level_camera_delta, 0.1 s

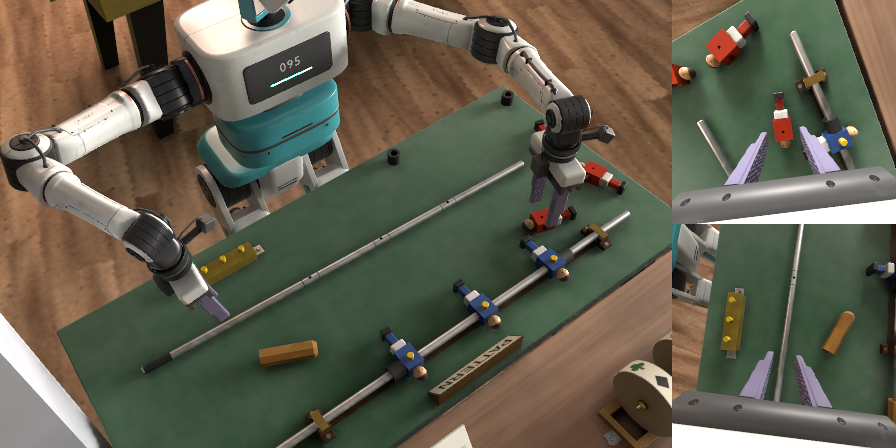R -298 1083 698, 20 97 13, 53 0 -85, 40. L 356 1115 924, 0 100 0, 29 0 -96, 58. Base. Camera 1172, -5 77 63, 100 7 0

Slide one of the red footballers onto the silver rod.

R500500500 L501525501500500500500 B500500500
